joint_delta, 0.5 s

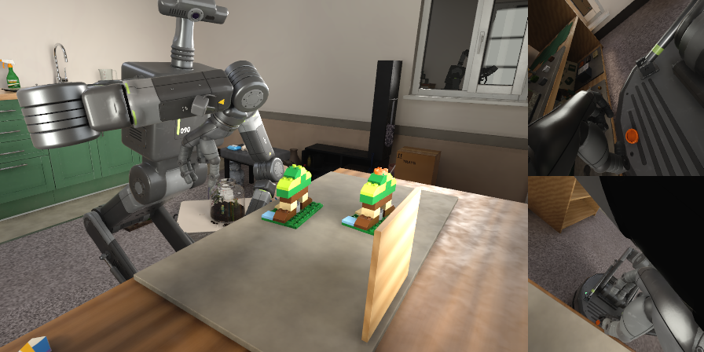R joints 105 47 -84 108 129 -115 -113, 362 -219 884, -1 0 -100, -100 -7 1, 41, tips 15 19 124, 24 74 125, 6 75 125, -10 40 66, -21 39 60. L joints 24 24 -86 76 28 -18 -14, 196 10 336, -2 1 -100, -17 99 1, 27, tips 16 -18 107, 16 -76 108, 6 -44 74, -10 -40 66, -21 -39 60. Torso joints 157. Base. Camera 880 -691 1117, -57 76 -31, 80 60 1

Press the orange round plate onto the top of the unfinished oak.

R558520542558540496558500t500500500i500500500m500500500r500500500l500500500 L486524567574442453489501t500500500i500500500m500500500r500500500l500500500 T449 B500500500
